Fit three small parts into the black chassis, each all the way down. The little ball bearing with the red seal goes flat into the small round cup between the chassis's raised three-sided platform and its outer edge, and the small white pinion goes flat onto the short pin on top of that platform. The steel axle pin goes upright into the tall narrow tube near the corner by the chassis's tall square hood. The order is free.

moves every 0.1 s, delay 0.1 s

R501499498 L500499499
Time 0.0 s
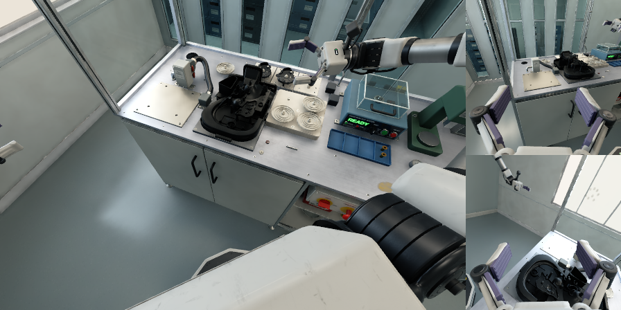C557 R539580379400509496493466594096e624538318 L362595331560507580579506440096e356535238

R500505496500501501500
R499513494499503504500
R499525490497506507500
R499536487495509509488
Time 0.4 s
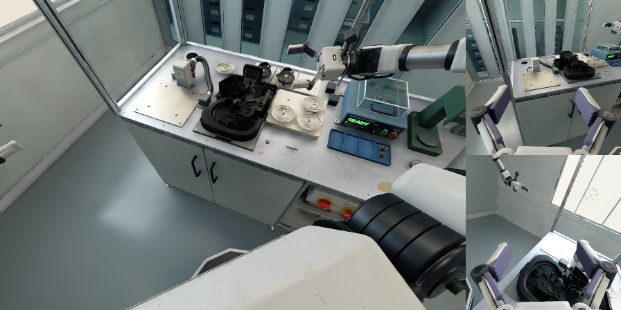C557 R539585377400504499498467595096e626543318 L362595331560507580579506440096e356535239

R499544484494512508500
R498549482493515506476 L501499498
R497549481491517502500
R497548482490517499485
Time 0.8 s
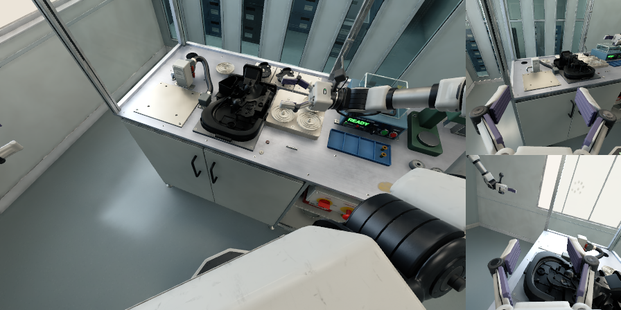C557 R537607370403495523523479595068e633560313 L362595331560507580579506440096e356535238

R496545484490517495500
R496543485489516492487
R495541486488514490500
R495539487488512489492
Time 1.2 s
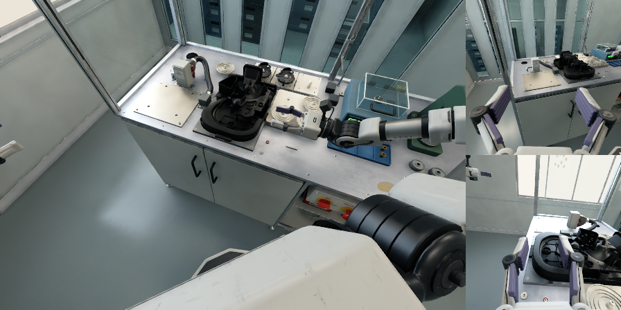C557 R536623365409507541540490591047e635566312 L362595331560507580579506440096e356535239

R494538489488511487500
R494536490488510486497
R495534491488508485500
R496532492488507484500
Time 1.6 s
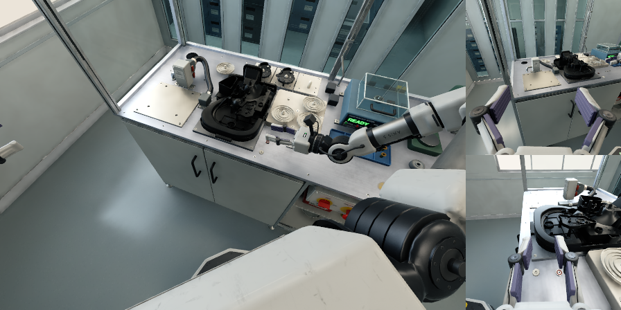C557 R533640361420533550552496585036e623558326 L362595331560507580580506440096e356535238

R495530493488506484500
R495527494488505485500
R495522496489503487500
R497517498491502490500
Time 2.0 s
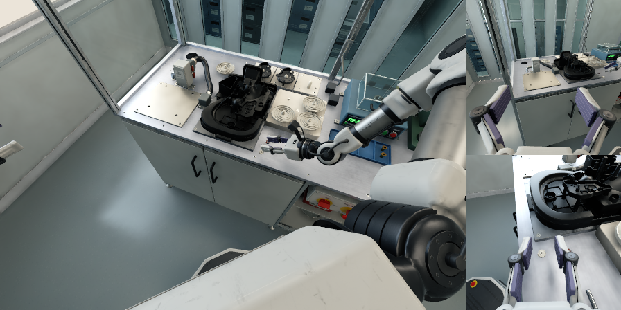C557 R531650359431555547556499583036e607552339 L362595331560507580580505440096e356535238

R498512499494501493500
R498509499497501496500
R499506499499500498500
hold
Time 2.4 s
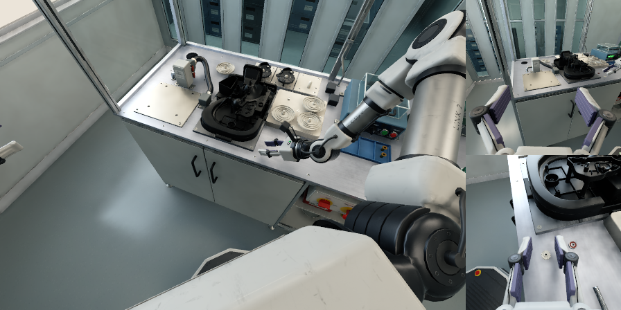C557 R530654359434560546557500582036e599550344 L362595330560507580580506440096e356535238

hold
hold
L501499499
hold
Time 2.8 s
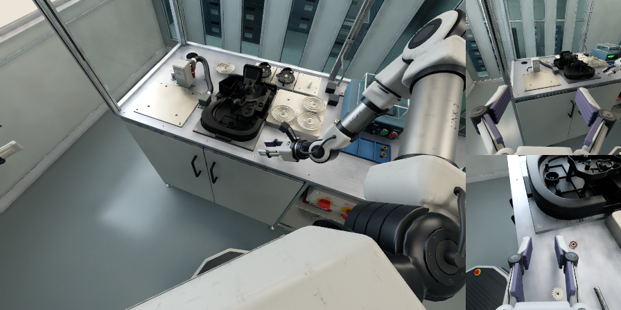C557 R530654359434560545557500582036e598550344 L362595331560507580579506440096e356535238

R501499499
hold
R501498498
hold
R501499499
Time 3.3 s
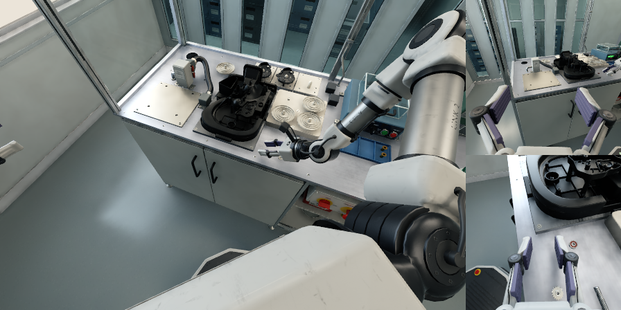C557 R530653358434560545557500582036e599550343 L362595331560507580579506440096e356535238

hold
R501499500
R502496499500499503500
R504493499500497506500
R507491498500494510500
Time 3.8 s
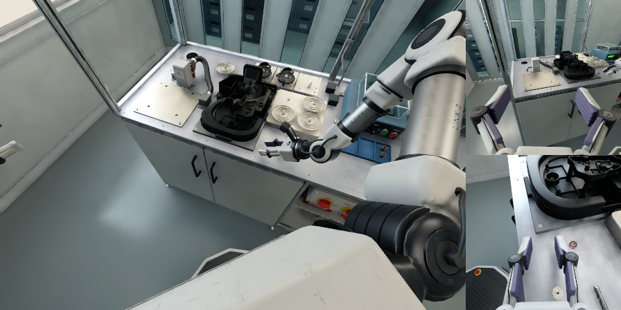C557 R531652358431558544555502583036e604551341 L362595331560507580579505440096e356535238

R510492498500492512500
R513494498499490513500
R514495498499488512500
R514496497499486510500
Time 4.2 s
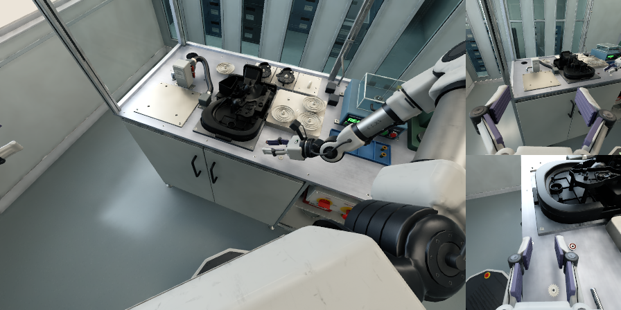C557 R535650358417545534543511590036e617557332 L362595331560507580579506440096e356535239

R514497496499484509500
R516497495499482505500
R518498494499481501500
R519499493501482495500
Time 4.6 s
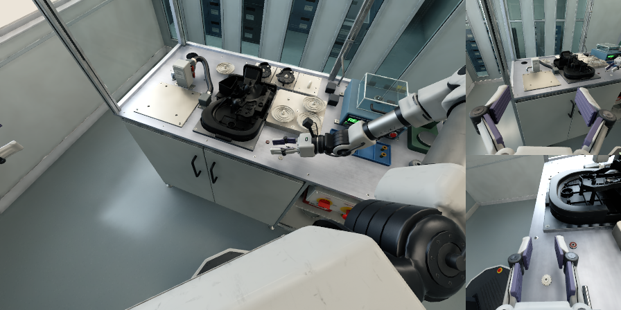C557 R541649357409539516523515596036e622559328 L362595331560507580579505440096e356535238

R519500492503485491500
R516501492505489487500
R512503494506494486500
R508504495506498488500
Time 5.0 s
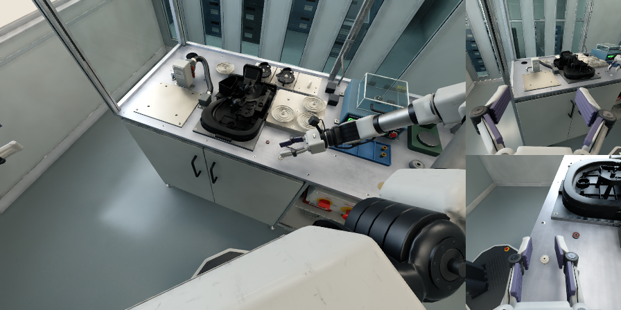C557 R547650355414550502507509599036e629560319 L362595331560507580579506439096e356535238

R505504496505500490500
R502505497504501493500
R501504498503501495500
R500503497
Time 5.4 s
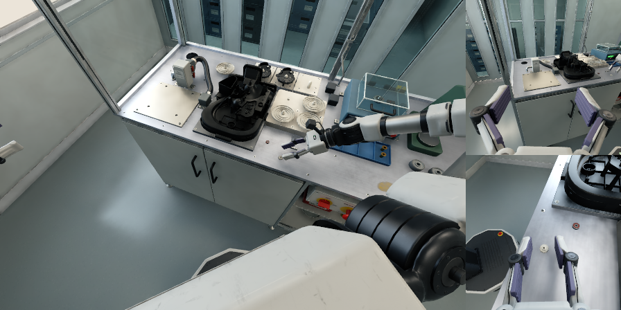C557 R549653354420560505508501600036e633564314 L362595331560507580579506440096e356535239

R500501498501500499500
hold
hold
hold
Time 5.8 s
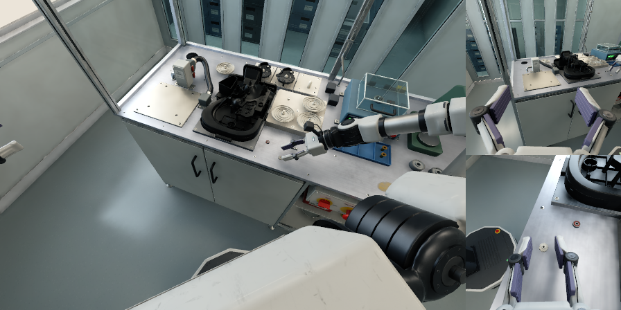C557 R549654354422562506508500600036e633563315 L362595331560507580579506440096e356535239

hold
R498504498500500500494
R496510498500500500490
R495512499
R496510500
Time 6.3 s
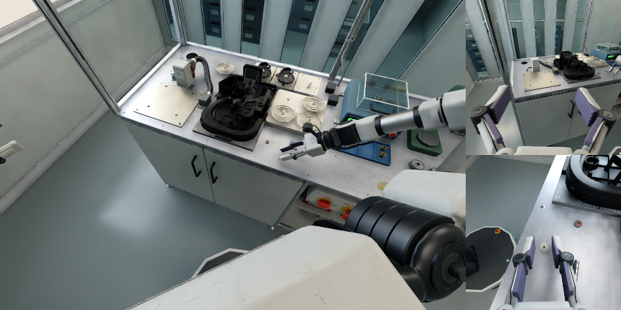C557 R547657354421562506508500600026e625558324 L362595331560507580580506440096e356535239

R499507499
R501504499
hold
hold
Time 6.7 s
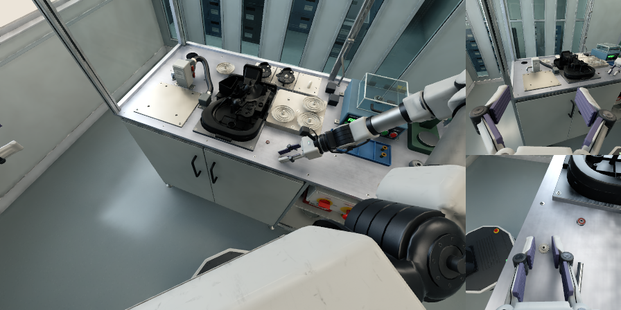C557 R547660354421562506508500600026e621557328 L362595331560507580580506440096e356535238

R501499499
hold
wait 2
R500499498500500500474
hold
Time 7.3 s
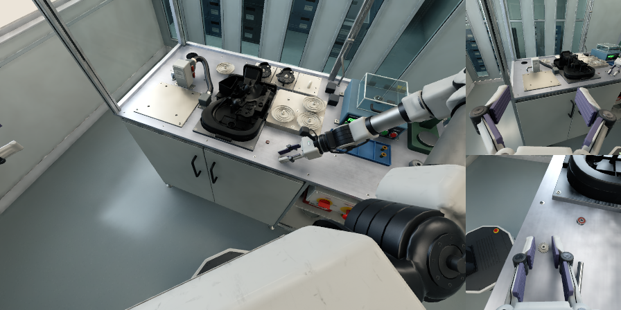C557 R547660354422562506508500600025e621557328 L362595331560507580579506440096e356535238

hold
hold
R501495500
R500490501
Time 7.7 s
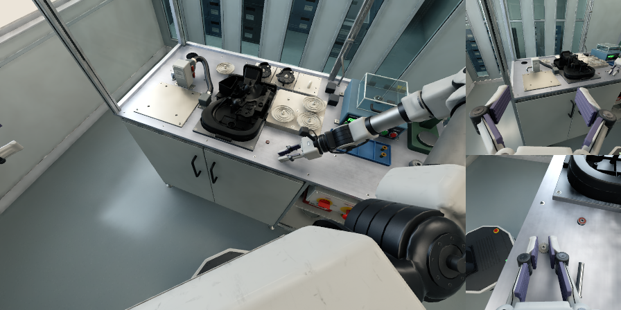C557 R547659354422562506508500600017e621557328 L362595331560507580579506440096e356535238

R496481507
R492473515
R486468525500499500500
R482468532
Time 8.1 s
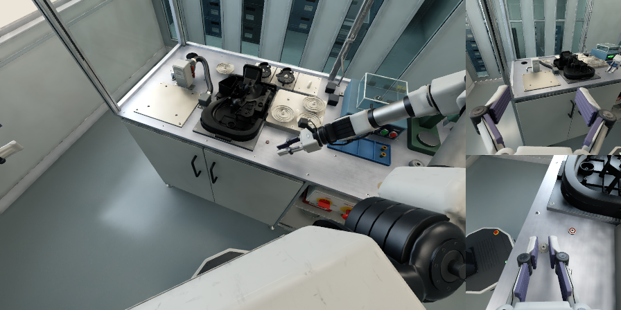C557 R543650360422562505507500600017e620552328 L362595331560507580579506440096e355535239

R479471537
R477473540501499501500
R476476540
R475478540
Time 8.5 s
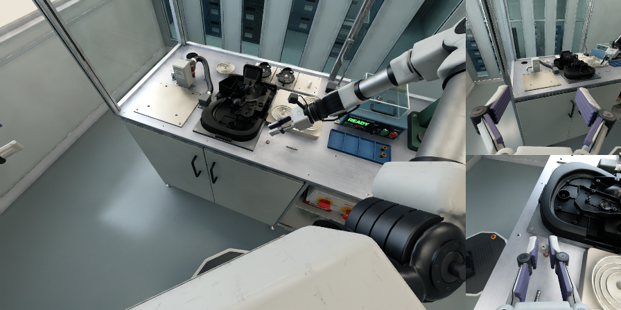C557 R533639378422562504505501600017e602540338 L362595331560507580580505440096e356535238

R475482539501500501500
R475487537
R476493532
R479499525
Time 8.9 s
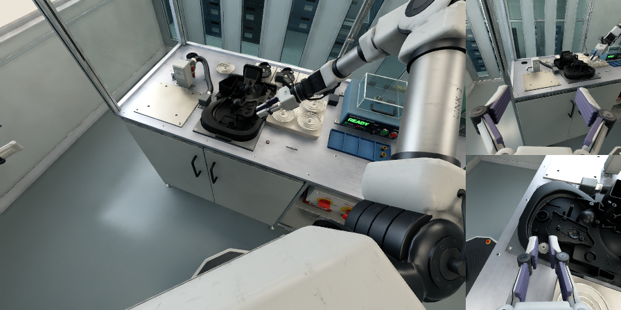C557 R523634392422562503504500600017e582536346 L362595330560507580580505440096e356535238

R484503516501500501500
R490506508
R495506503
hold
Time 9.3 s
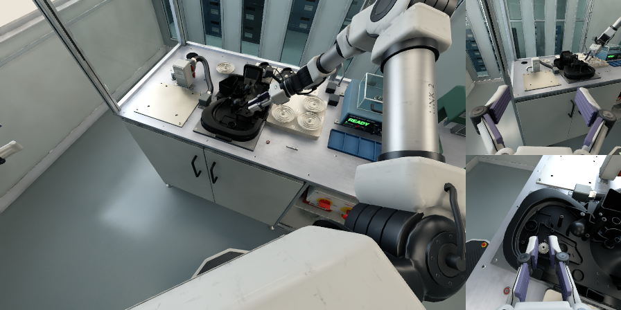C558 R519636396421561503504500600017e574539349 L362595330560507580580506440096e356534238

hold
hold
hold
R495501499
R490502499
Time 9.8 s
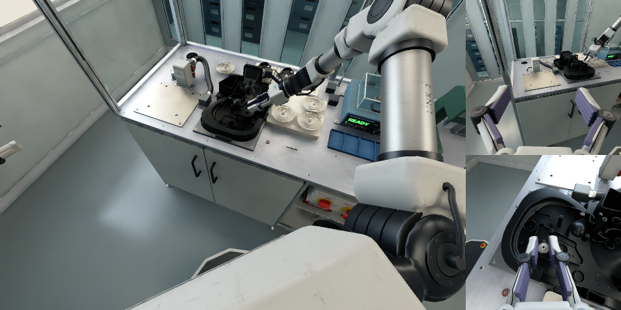C557 R518637396421561504504500600017e573539349 L362595330560507580579506440096e356535238

R490503499
R493502500
R497502499500500500500
R500501499
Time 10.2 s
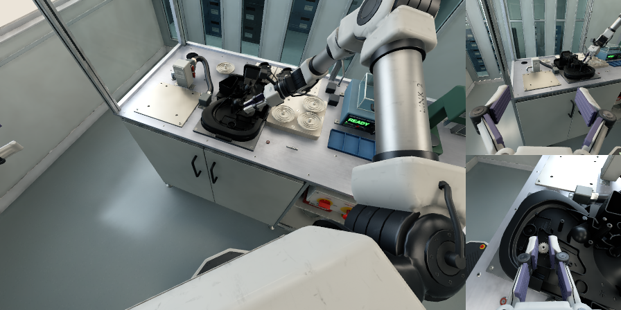C557 R515638396421562503504500600017e570540350 L362595330560507580579505440096e356535238

R501502499
R501502499
hold
hold
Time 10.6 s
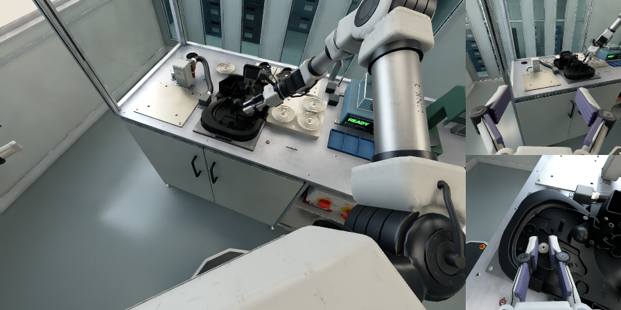C557 R515639396421561504504500600017e570540351 L362595330560507580579506440096e356535238

R501501500
hold
hold
hold
hold
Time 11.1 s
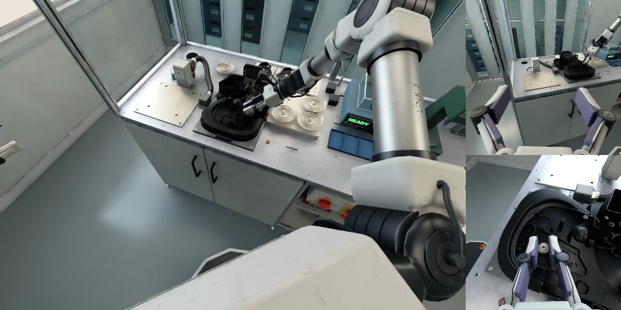C558 R515639396421562503504500600017e569540351 L362595330560507580579505440096e356535238

R500500499
R500502499
hold
R501502499
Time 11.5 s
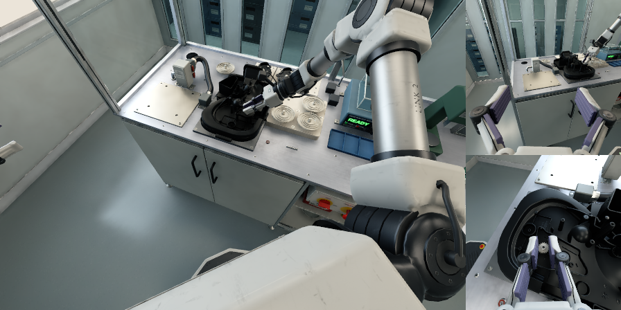C557 R514640396421562503504500600017e569541351 L362595330560507580579506440096e356535238

hold
hold
hold
R501499499500500500510
hold
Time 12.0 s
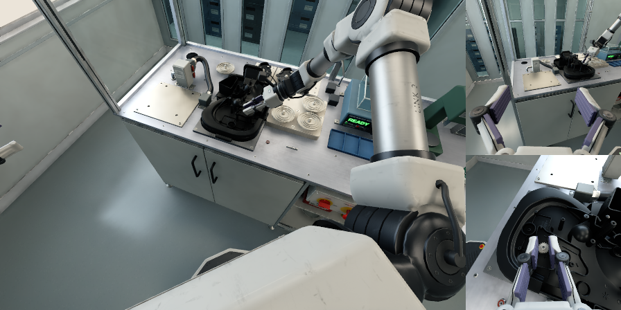C557 R515640396421562503504500600018e569541351 L362595330560507580579506440096e356535238

hold
hold
hold
hold
R504496496500503500500
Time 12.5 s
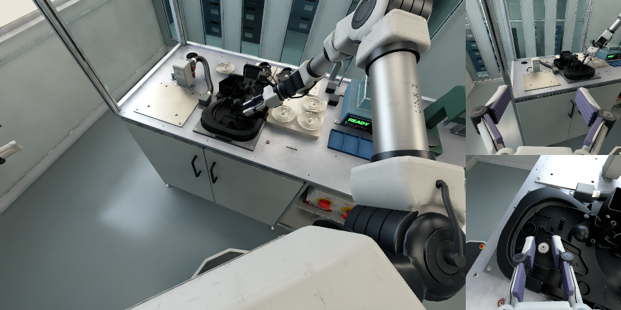C557 R515640396421562504505500600027e569541351 L362595330560507580579506440096e356535238

R508494492500506500500
R515495484501510501500
R521500478501513501503
R527506473500515501500
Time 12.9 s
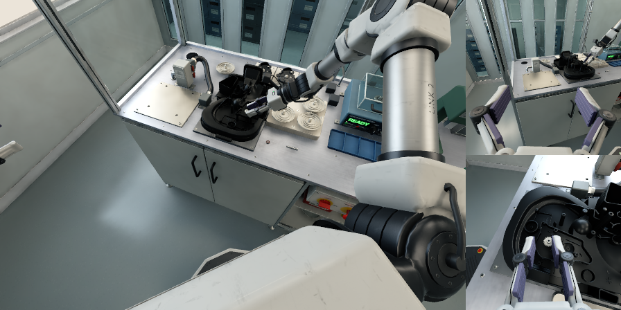C557 R521639390422561516520499598030e579537347 L362595330560507580579506439096e356535238

R529510470500517501504
R529514469500517501500
R527516469500516500500
R524517473499514500500
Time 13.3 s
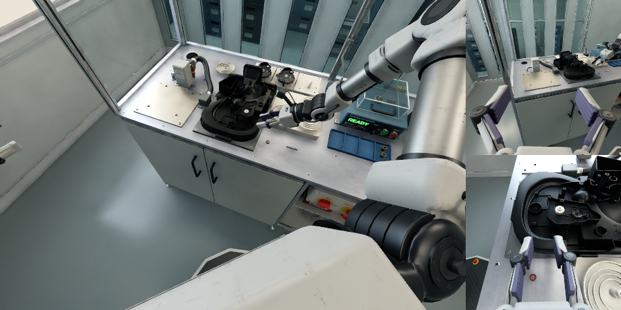C557 R532645378427560534542499591033e599541340 L362595330560507580579506439096e356535238

R520516477499513500500
R515516482500512500500
R511515486500510500500
R506512492500506500500
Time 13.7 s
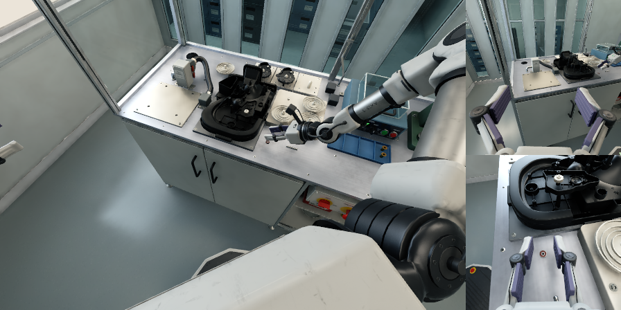C557 R537651372433559544555500584033e608549337 L362595331560507580579506440096e356535239

R503509496500503500500
R501505498
hold
R500499499
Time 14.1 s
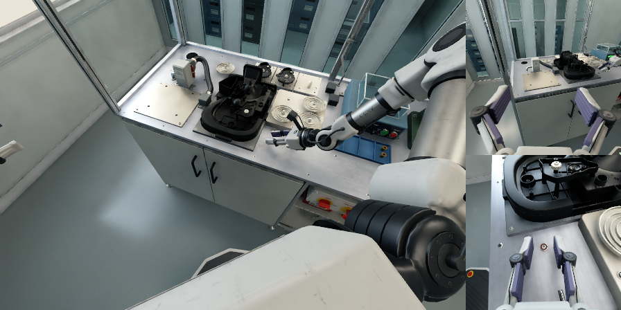C557 R538654371434559546557500582033e607550339 L362595331560507580579506440096e356535238

hold
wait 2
R498505501500500500496
R495510502500500500492
R495512503
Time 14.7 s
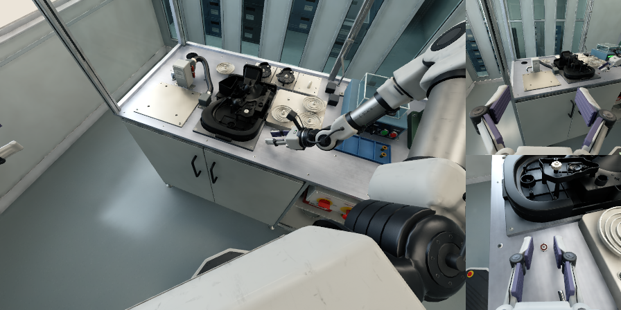C557 R537656371434559546557500582033e602551342 L362595331560507580579506440096e356535238

R497510502
R499507500
R500504499
R501501499
